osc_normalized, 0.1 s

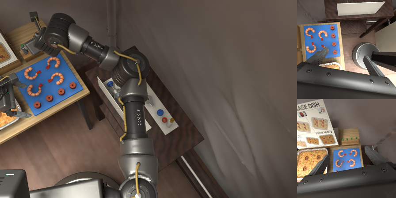R 681 -4 328, 56 33 -76, 51 -86 0, 110. L 481 74 249, 5 -44 -90, -100 -9 -1, 110. Base. Camera 65 -213 1248, 33 -16 -93, -19 -98 10

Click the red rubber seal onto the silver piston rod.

[-0.002, -0.002, 0.002, -0.003, 0.005, 0.000, -1.00, 0.000, 0.000, 0.000, 0.000, 0.000, 0.000, -1.00, 0.150, 0.000, -0.004]
